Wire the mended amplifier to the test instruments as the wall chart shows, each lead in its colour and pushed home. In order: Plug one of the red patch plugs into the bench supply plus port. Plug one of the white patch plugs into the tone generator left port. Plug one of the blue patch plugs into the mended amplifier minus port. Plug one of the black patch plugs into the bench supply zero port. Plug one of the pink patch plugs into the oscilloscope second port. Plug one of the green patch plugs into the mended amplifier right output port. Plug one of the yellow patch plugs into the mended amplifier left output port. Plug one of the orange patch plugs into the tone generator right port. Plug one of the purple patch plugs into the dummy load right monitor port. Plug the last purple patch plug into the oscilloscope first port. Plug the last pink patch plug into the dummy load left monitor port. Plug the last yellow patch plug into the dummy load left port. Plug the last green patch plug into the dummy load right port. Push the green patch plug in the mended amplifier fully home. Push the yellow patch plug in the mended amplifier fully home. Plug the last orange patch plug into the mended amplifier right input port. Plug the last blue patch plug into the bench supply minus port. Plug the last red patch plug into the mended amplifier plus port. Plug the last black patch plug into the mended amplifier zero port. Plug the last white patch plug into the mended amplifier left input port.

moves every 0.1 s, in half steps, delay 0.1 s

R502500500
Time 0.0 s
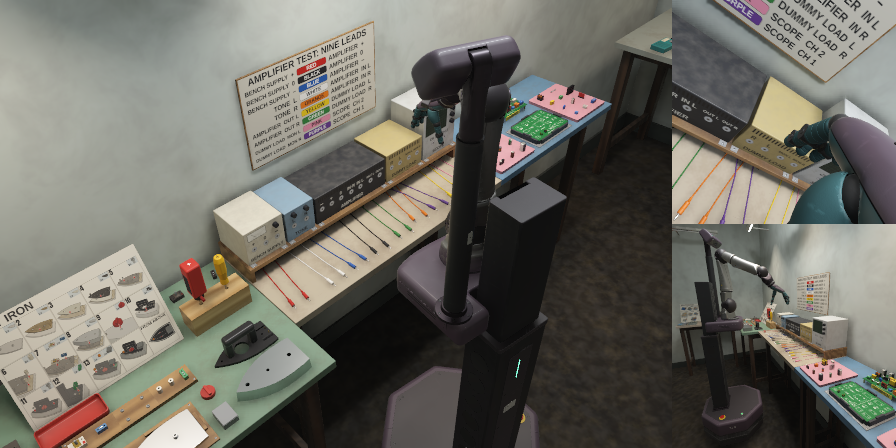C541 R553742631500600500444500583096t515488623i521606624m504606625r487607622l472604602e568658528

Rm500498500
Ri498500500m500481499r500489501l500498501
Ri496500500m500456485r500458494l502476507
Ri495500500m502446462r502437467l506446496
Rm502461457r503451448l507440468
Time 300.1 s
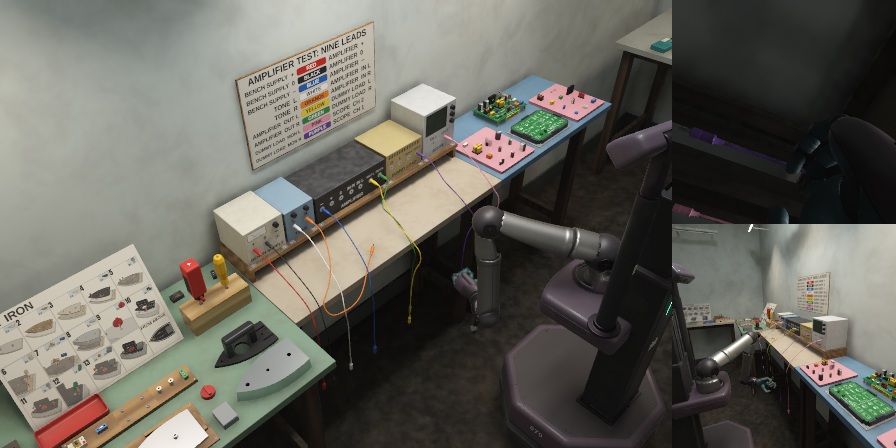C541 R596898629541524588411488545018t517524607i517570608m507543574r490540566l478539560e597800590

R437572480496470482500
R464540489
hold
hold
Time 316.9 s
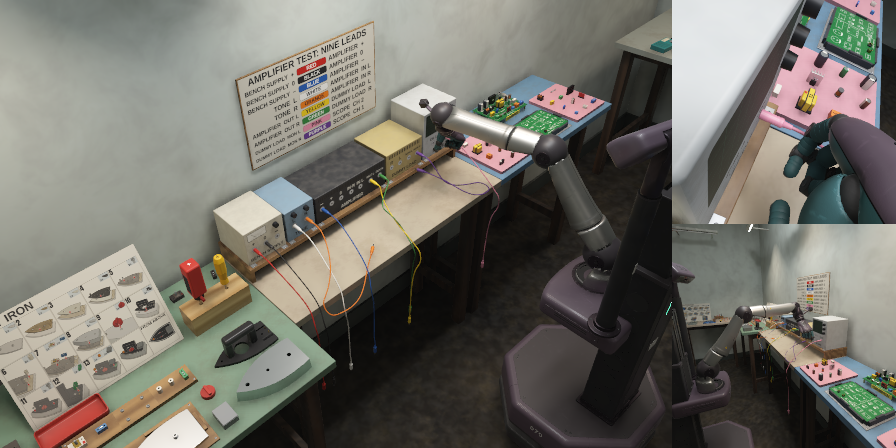C541 R576799691474596514577512563011t518528606i518566608m506543573r490540562l478539557e640749609

R534496439513514506500r500500502l500500502
R527498456511512505500r500500502
Ri500499500
hold
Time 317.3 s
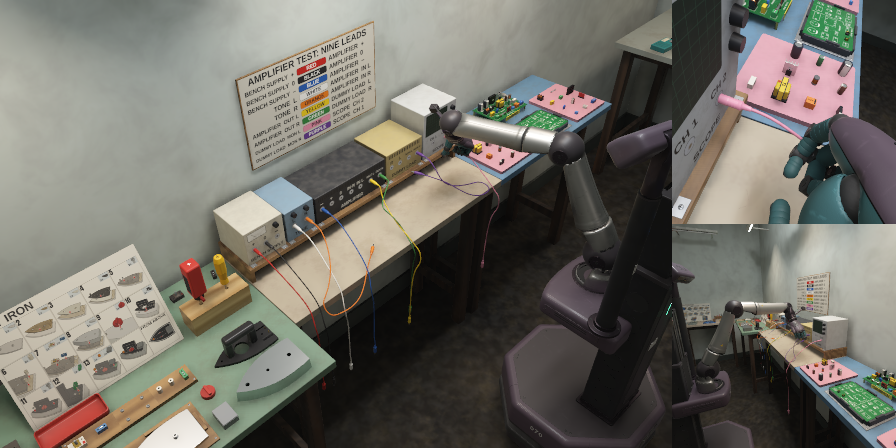C541 R581798681472594521580511559010t518529606i518565608m506543574r490540565l478539559e647742601

Rt500501501i500499500
hold
Rt500501500
hold
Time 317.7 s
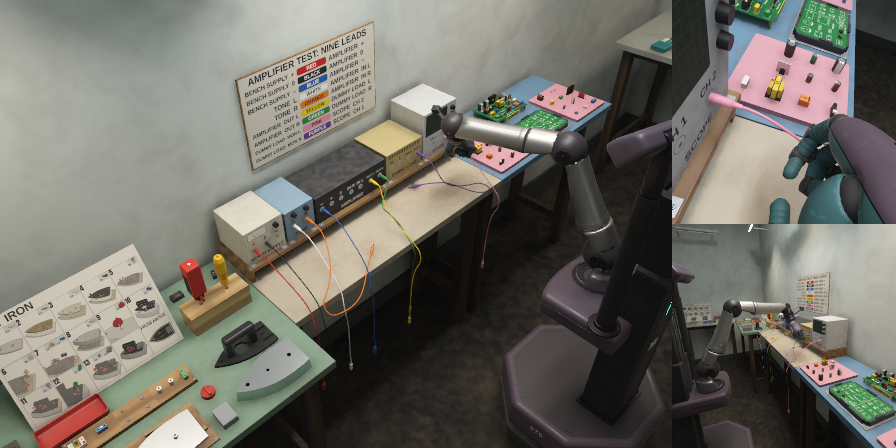C541 R582798680472593522581511558008t518530607i518564608m506543574r490540566l478539559e648742599

hold
R500498500
hold
hold
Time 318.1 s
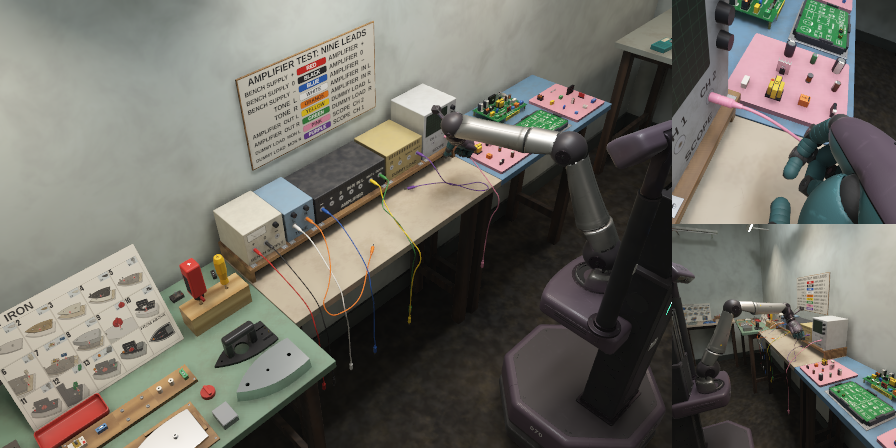C541 R582798680472593522581511558008t518531606i518564608m506543574r490540566l478539559e647742600

hold
hold
hold
hold
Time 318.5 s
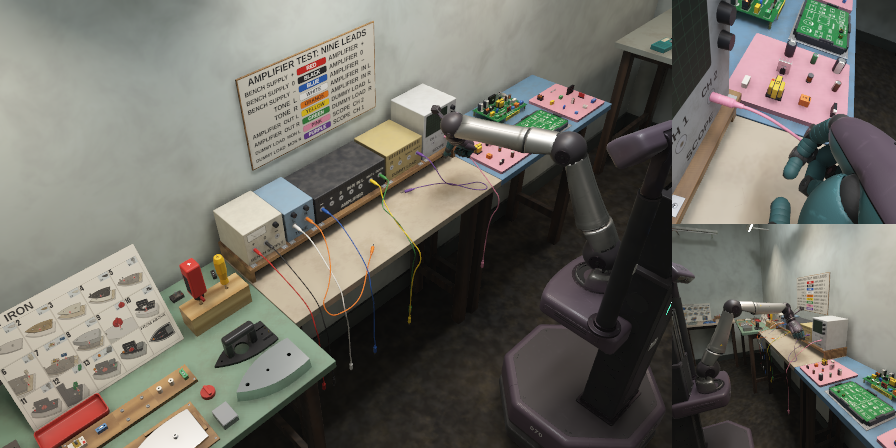C541 R582798680472593522581511558008t518531606i518564608m506543574r490540566l478539559e647742600

R479494495493492493500t499491500i499508499
R456492490488486485500
R435490482486482482500i499506500
R427492479488484483500
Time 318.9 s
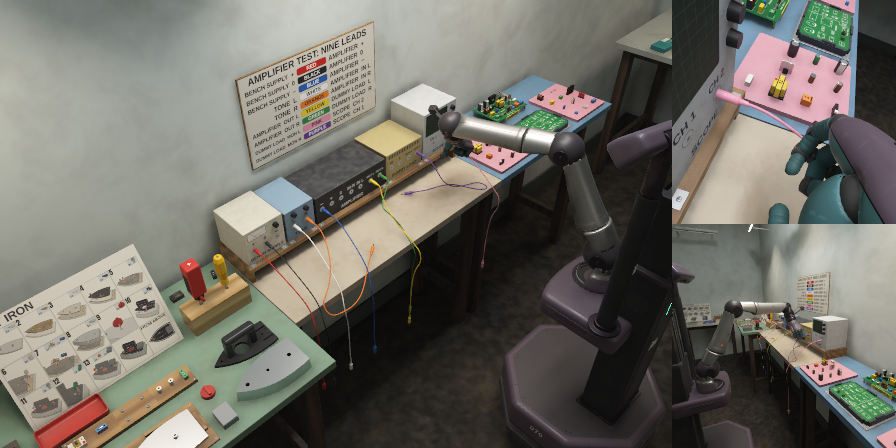C541 R579798680474595519580510560017t517524606i517570607m506543574r490540566l478539559e645743601

R431496481491488489500
R435504482495492493500
R450516486
R461526491
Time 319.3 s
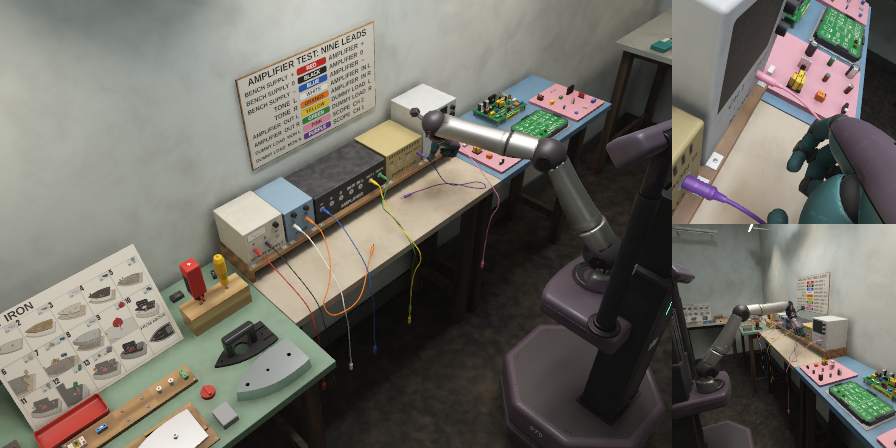C541 R568797677480597512576507565020t517522606i517572608m506543574r490540566l478539559e635750605

R475538495
R486544500
R494550501
R498548502
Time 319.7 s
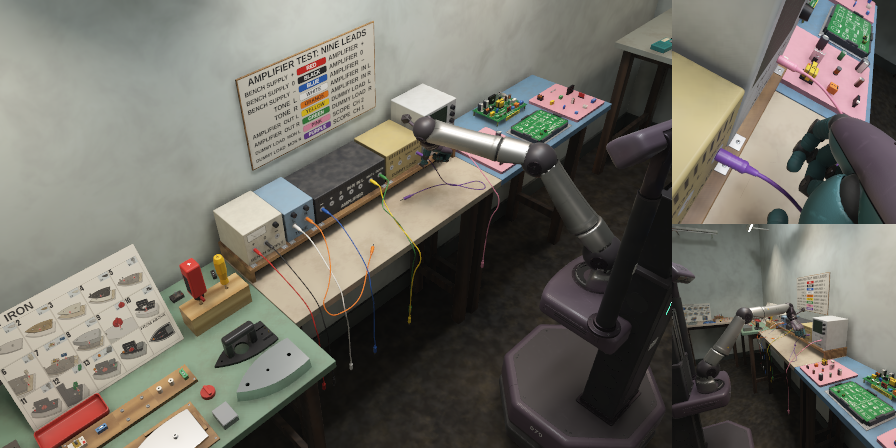C541 R563802675481598511575507566020t517522606i517572608m506543574r490540566l478539559e630754605

R500536502
hold
R502508500
Rt501505500i501495500
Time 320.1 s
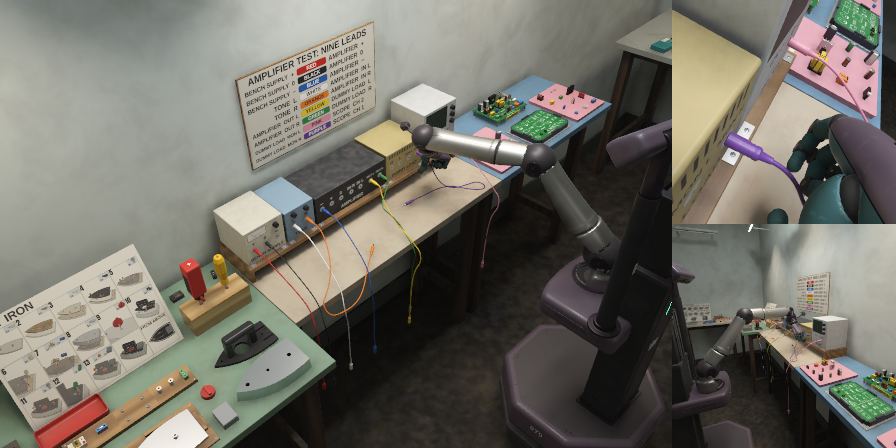C541 R562809676481598511575507566020t517522606i517572608m506543574r490540566l478539559e630754606

hold
Ri500495500
Rt500502500i500495500
Ri501495500
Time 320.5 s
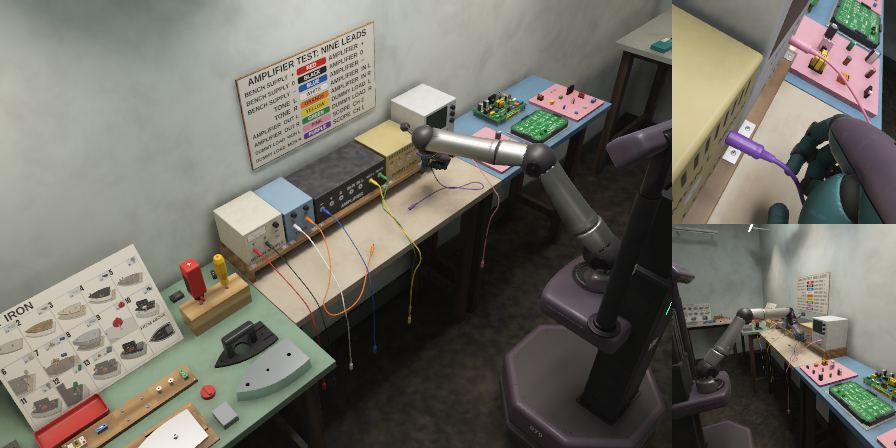C541 R562809676481598511575507566013t518527606i517566608m506543574r490540566l478539559e630754606

Rt500502500i501495500
Rt500503500i500495500
Rt500504500i500495500
Rt500504500i500495500
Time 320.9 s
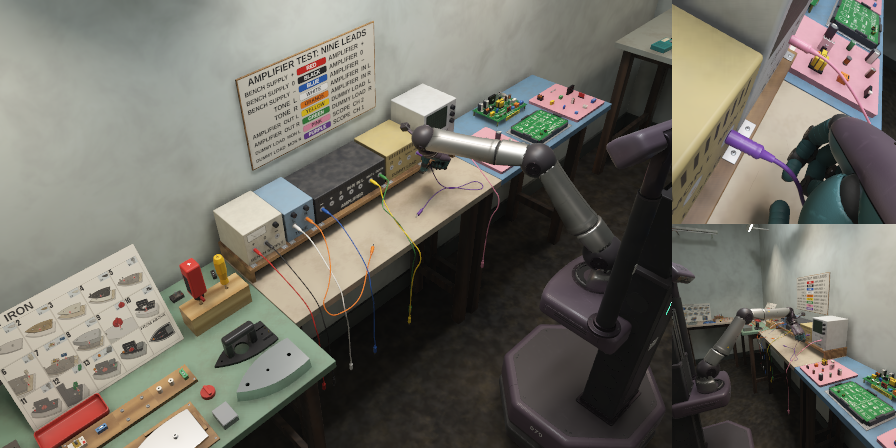C541 R562809676481598511575507566007t517530606i518560608m506543574r490540566l478539559e630754606

Rt500504500i501495500
Rt500504500i501495500
Rt500504500i501495500
Rt500503500i500495499
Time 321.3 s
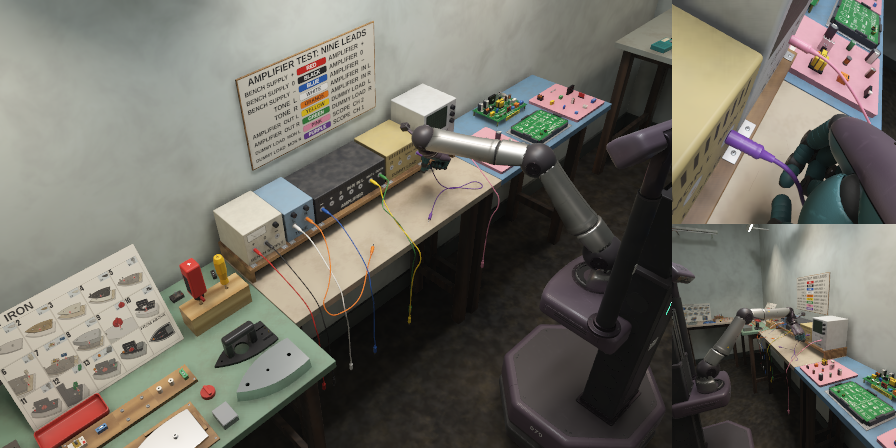C541 R562809676481598511575507566000t517534607i519554608m506543574r490540566l478539559e630754606

Rt500503500i500495499
Rt500503500
Rt500505500
Rt500505500
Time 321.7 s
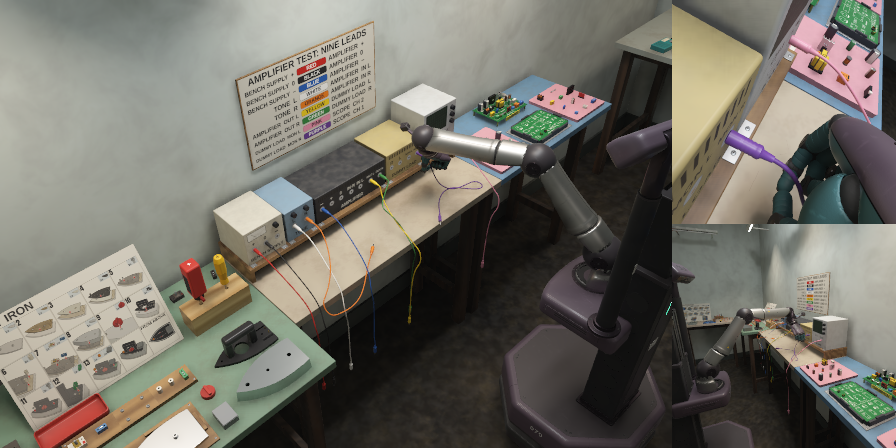C541 R562809676481598511575507566000t517537607i519550608m506543574r490540566l478539559e630754606

Rt500506499
Rt501506499i501497498
Rt501506499
Rt501507498
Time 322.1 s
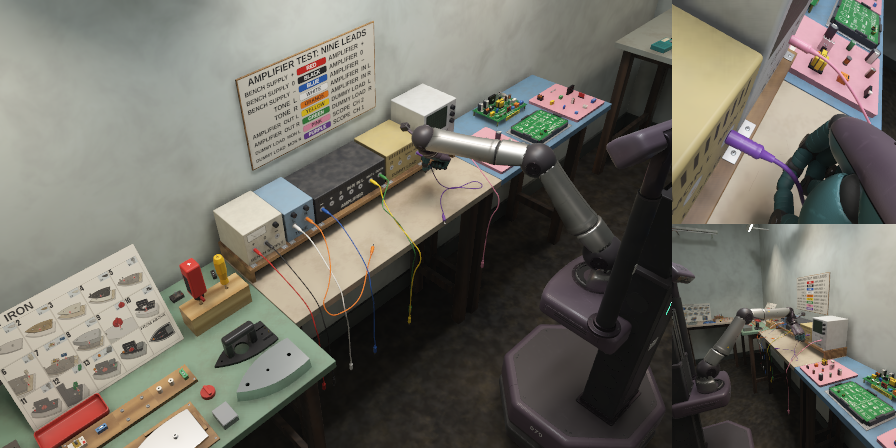C541 R562809676481598511575507566000t517540608i519551609m506543574r490540566l478539559e630754606

Rt501503497i500497497
Rt501505496i501495496m500500498r500500498l501500498
Rm500500497r500500497
Ri501495497m500500497r500500497l501500497
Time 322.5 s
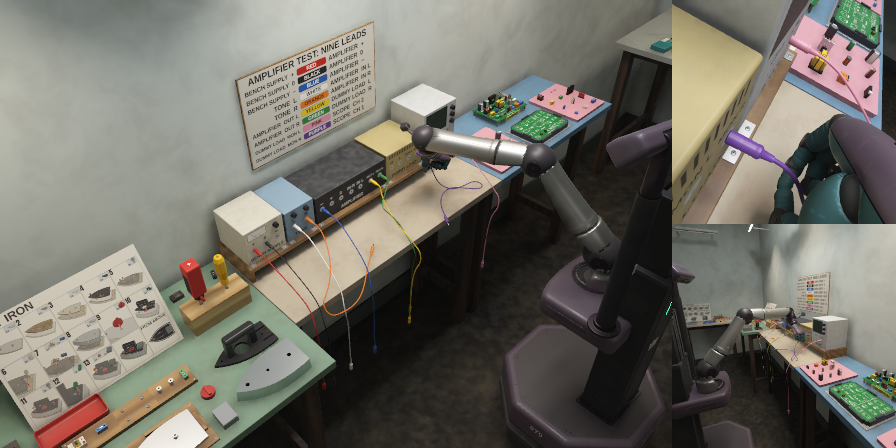C541 R562809676481598511575507566000t517541607i520551608m506543573r490540564l479539558e630754606

Rm500500497r500500497
Rm500500497r500500497l500500498
Rm500500497r500501498l500501498
Rm500500497r500501498
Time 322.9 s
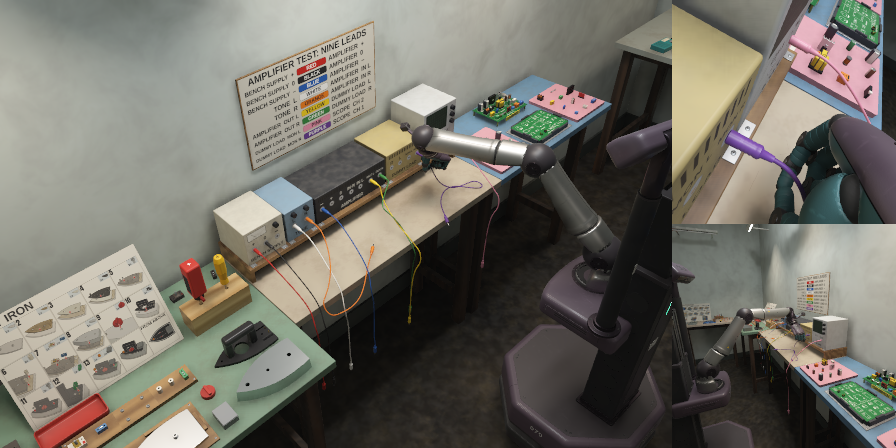C541 R562809676481598511575507566000t517541607i520551608m506544569r490540561l479539556e630754606

Rl500501499
hold
hold
hold
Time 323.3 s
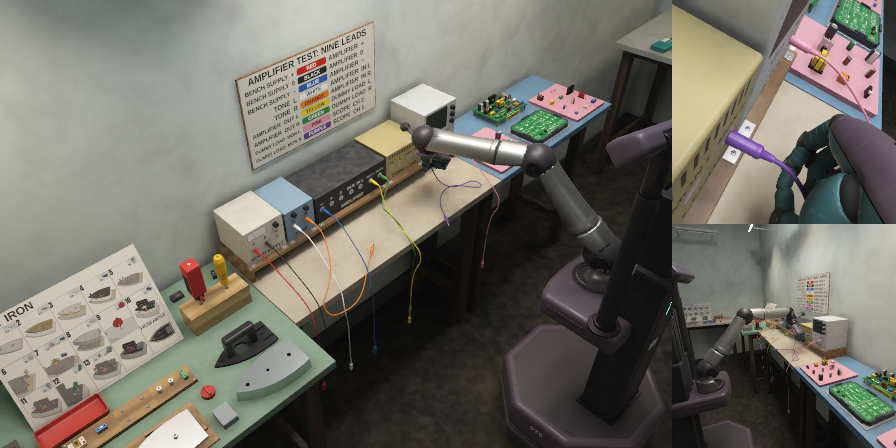C541 R562809676481598512575507566000t517541607i520551608m506544567r490541559l479541554e630754606

hold
hold
hold
hold
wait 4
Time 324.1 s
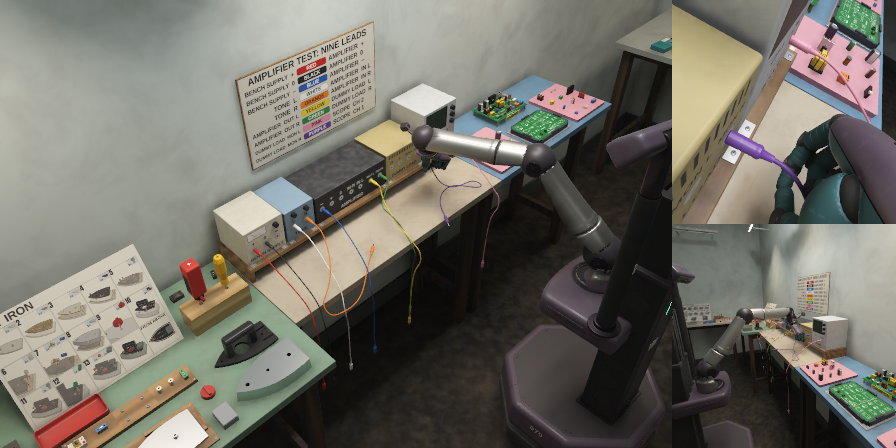C541 R562809676481598512575507566000t517541607i520551608m506544567r490541559l479541554e630754606

hold
hold
hold
Rt501502498i500498498m500500501r499500501
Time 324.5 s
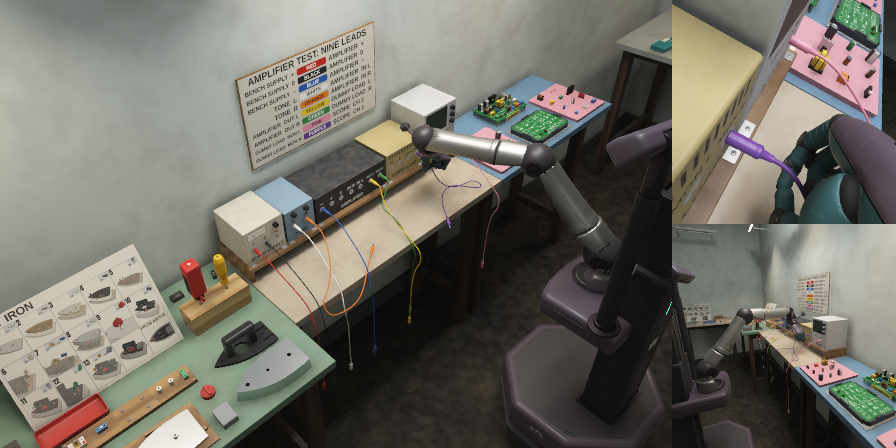C541 R562809676481598511575507566000t517541607i520551608m506544567r490541559l479541554e630754606

Rt501495500i499506500m500500504r500500502l500500502
Rt500488501i498513500m500500506l500500503
Rt500488500i498513500m500500506r500498504l500499505
Rl501498503
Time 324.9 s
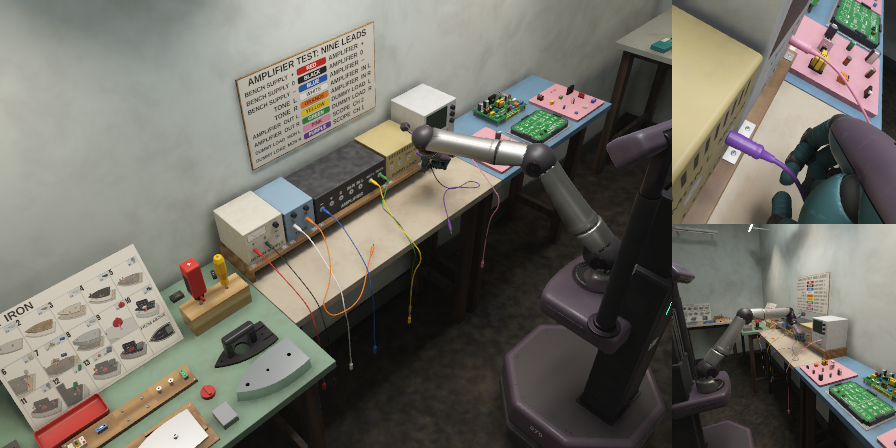C541 R562809676481598512575507566004t517533608i519560608m506543571r490541561l478540556e630754606

Rt500497499r500499503l501499502
hold
R502496500r500501501l500500501
R508476497r500501501e507498505
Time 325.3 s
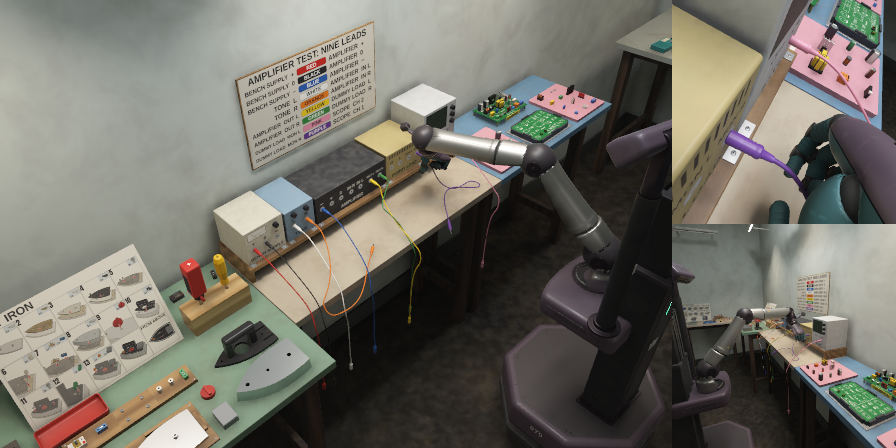C541 R562809676481598511575507566011t517528607i518566608m506543574r490539565l479539559e630754606

R511448493e512492500
R516428486500496500500
R519424479500492502500
R521432475500482502500t500501500i500499500
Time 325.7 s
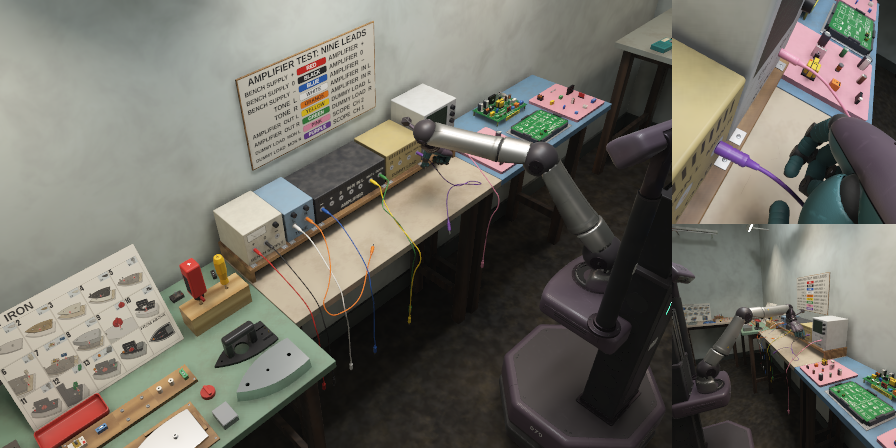C541 R563802674481598511575507566011t517528607i518566608m506543574r490540566l479539560e632753606

R524444471501474504500
R524458465501464506500
R525470460503456508500
R525478456503450508500
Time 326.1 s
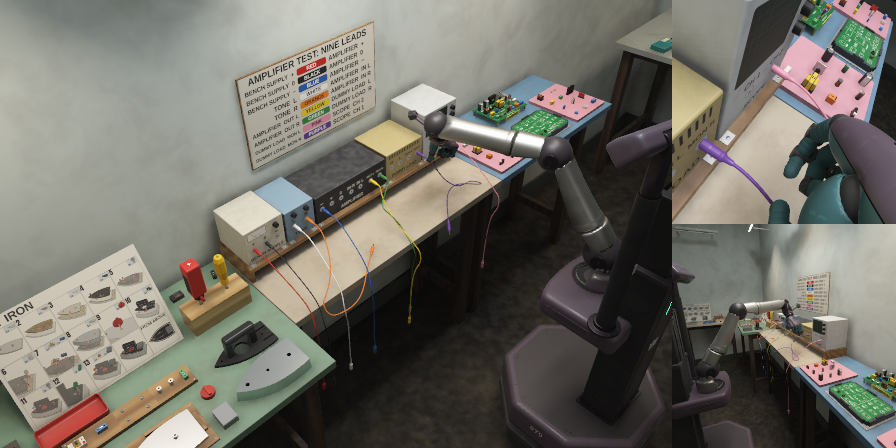C541 R566794670477597509564508576010t518529607i518565608m506543574r490540566l479539560e639746601

R525482456503448508500
R524482454503446508500
R527482456503448508500
R526482454503448508500
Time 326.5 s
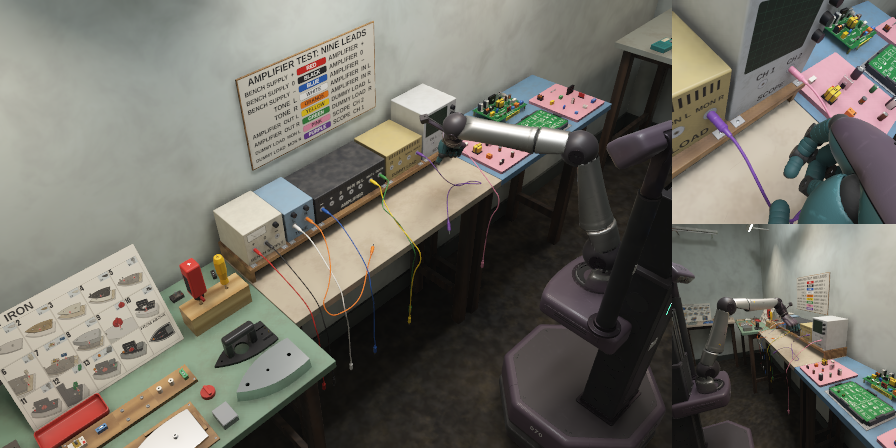C541 R570791662471596502537509593010t518529607i518565608m506543574r490540566l479539560e656737593

R527484456503448510500
R525486456503446508500
R521486459503446508500
R517490459503446506500
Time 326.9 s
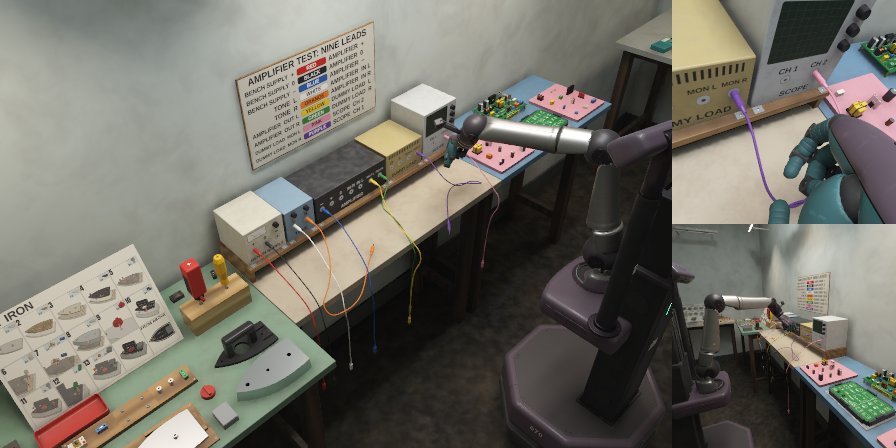C541 R573789656468595496512508599010t518529607i518565608m506543574r490540566l479539560e665734588

R513496462503448506500
R507502463502448504500
R504508467502448502500
R498510468502446500500
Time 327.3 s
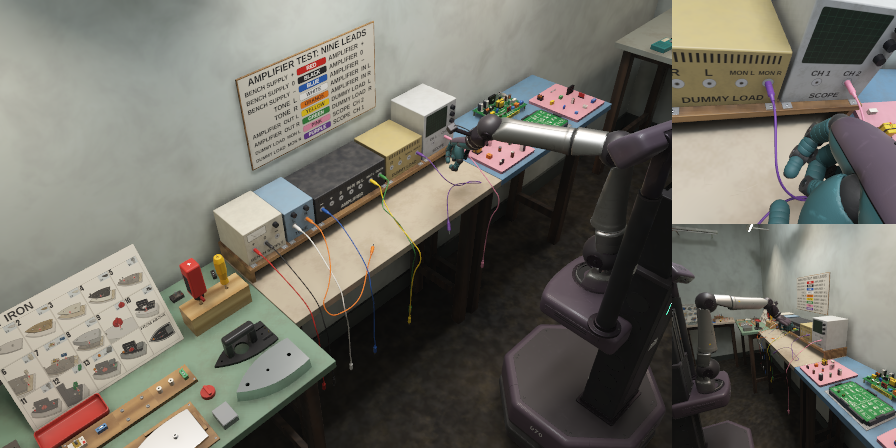C541 R575789649468594487480507598010t518529607i518565608m506543574r490540566l479539560e674732582

R498514468502446500500
R496514468500446500500
R496516468500446500500
R496514468500446500500
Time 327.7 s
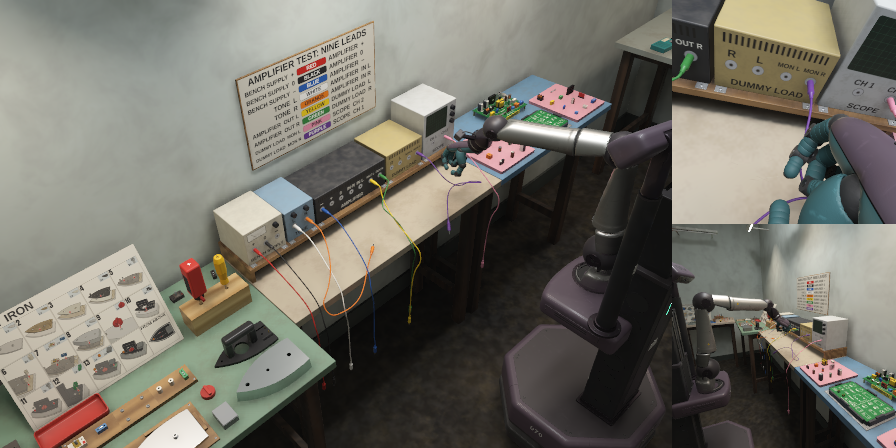C541 R574791644473594480456507589010t518529607i518565608m506543574r490540566l479539560e675732581

R494514469502446500500
R496514468502446500500
R496516468502446500500
R496518468502446500500
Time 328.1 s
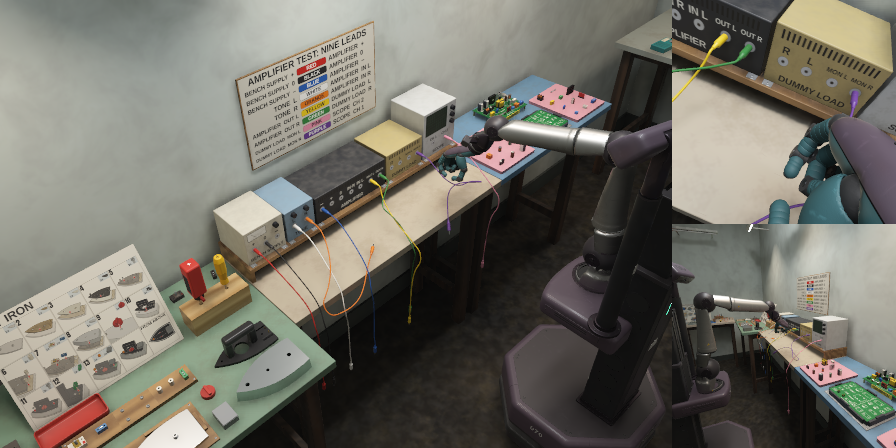C541 R573793639481595474432507573010t518529607i518565608m506543574r490540566l479539560e675732582

R494518469500446500500
R494522472500446500500
R495526476502446498500
R494536485502446500500
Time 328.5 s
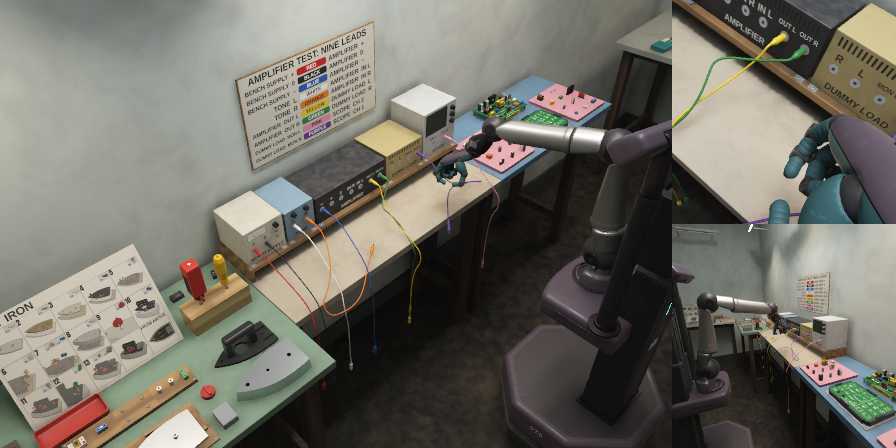C541 R573797634490595470414507550010t518529607i518565608m506543574r490540566l479539560e674732585

R495544493502446500500
R496552499502446500500
R496558502502446500500
R497560504502446500500
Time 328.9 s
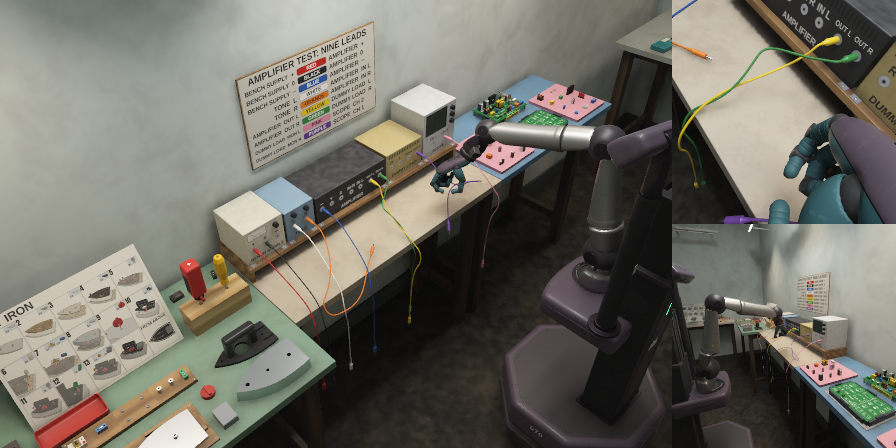C541 R572804633500595469403507523010t518529607i518565608m506543574r490540566l479539560e670734593

R497562504502446502500
R497562504502448502500e474532576
R497560504502448502500
R499546504502460500500
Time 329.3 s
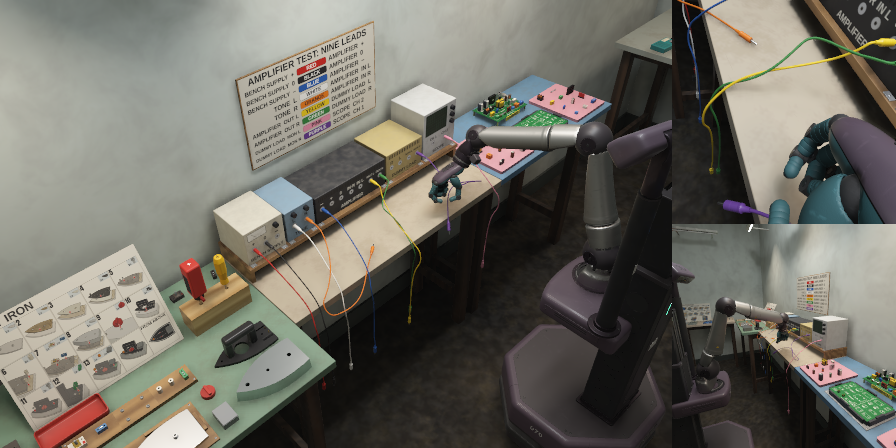C541 R571815634509596472401507491010t518529607i518565608m506543574r490540566l479539560e664739607

hold
hold
hold
hold
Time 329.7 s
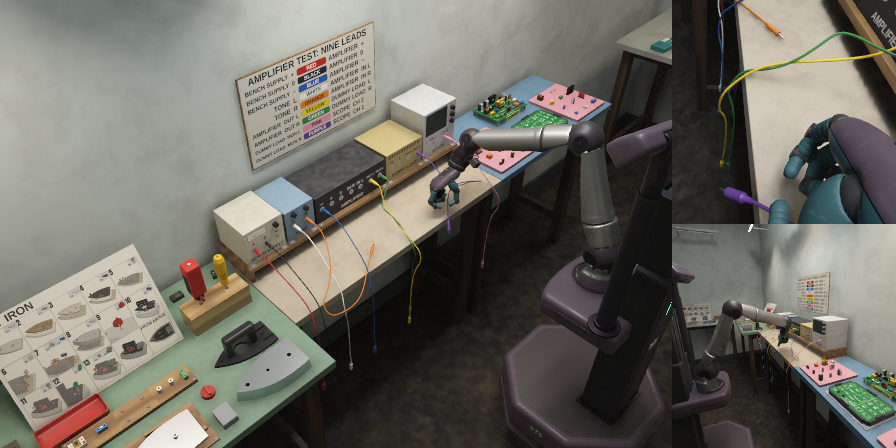C541 R571818634512596474402507481010t518529607i518565608m506543574r490540566l479539560e663741611

R511494489508496515500t499497500i499503500
R521488477516492528500
R530482470521490540500
R534484467524490545500t500499500i500501500
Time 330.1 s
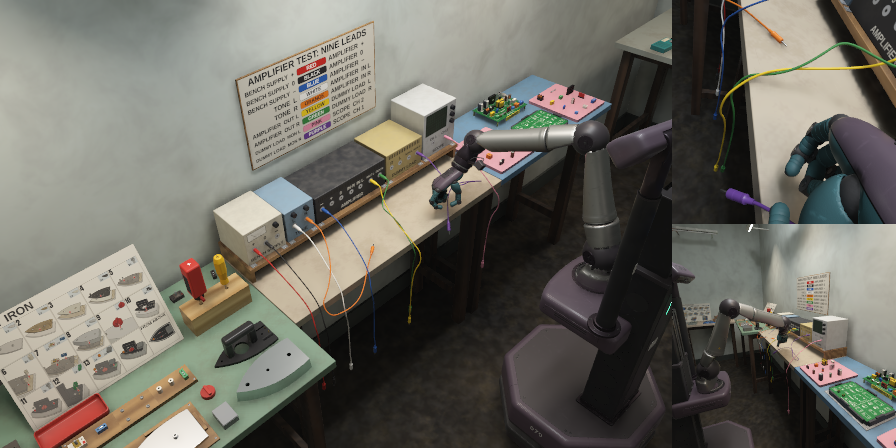C541 R572817632504598478402500478014t517526606i517567608m506543574r490540566l479539560e665740609

R530494470524490545500
R527504474524488545500
R520520481524488545500
R513534488524488547500
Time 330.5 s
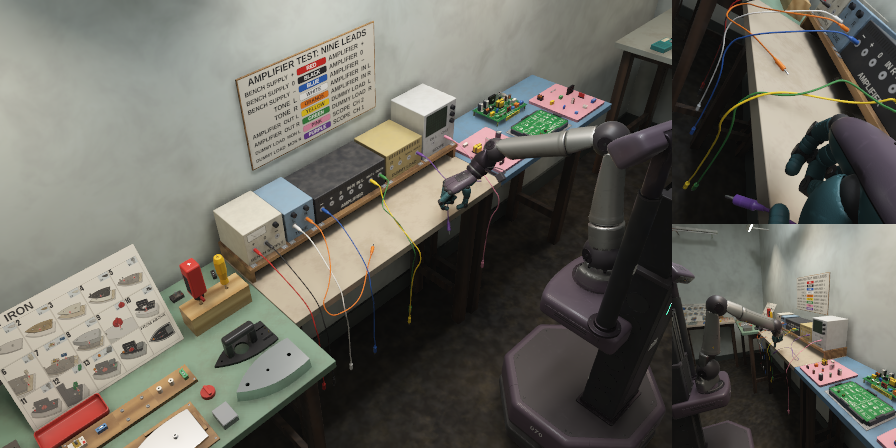C541 R576817628481598490407479471015t517526606i517568608m506543574r490540566l479539560e675735599

R507546493524490547500
R503552496524490547500
R500556498526490547500
R500556498524490545500
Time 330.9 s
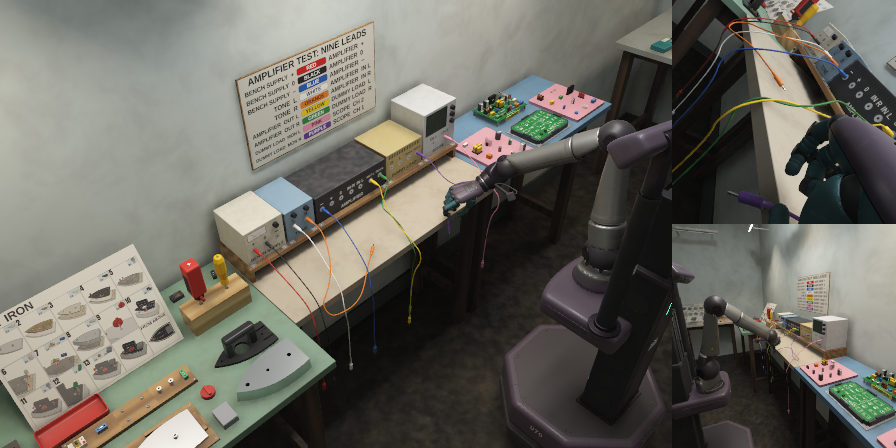C541 R575824627454589501418458461015t517526606i517568608m506543574r490540566l479539560e681737604

R500540498518492532500
hold
R500508498
R502502500502500504500
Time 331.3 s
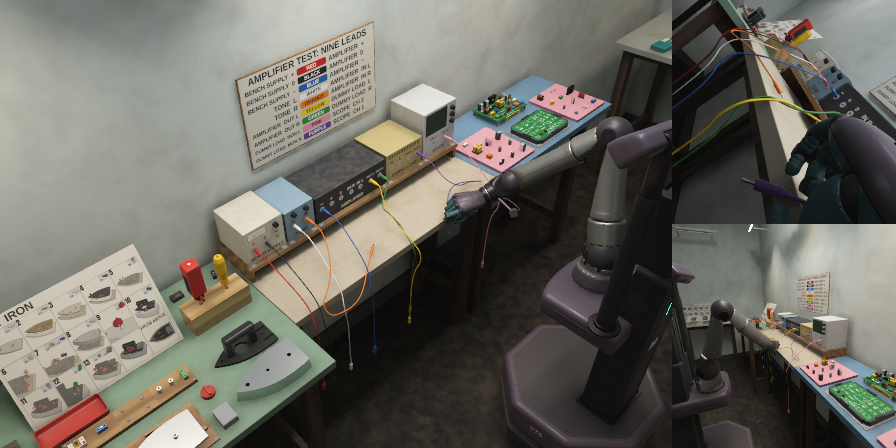C541 R575829627443582506425451455015t517526606i517568608m506543574r490540566l479539560e683740613

hold
hold
hold
R495504495498498500500i500499500
